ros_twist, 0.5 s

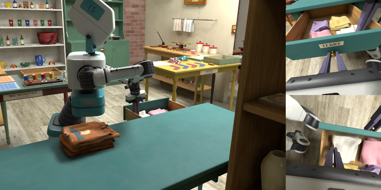R 356 83 691, 8 4 -100, 92 39 9, 5. L 447 242 675, 29 -71 -64, -92 -39 1, 21. Base. Camera 73 -1564 1350, 18 94 -29, 98 -19 2

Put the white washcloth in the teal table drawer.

right_twist: {linear: {x: 0.000, y: 0.000, z: 0.000}, angular: {x: 0.00, y: 0.00, z: 0.00}}
right_gripper: {position: 0.020}
left_twist: {linear: {x: 0.000, y: 0.000, z: 0.000}, angular: {x: 0.00, y: 0.00, z: 0.00}}
left_gripper: {position: 0.000}
cmd_vel: {linear: {x: 0.000, y: 0.000}, angular: {z: 0.000}}
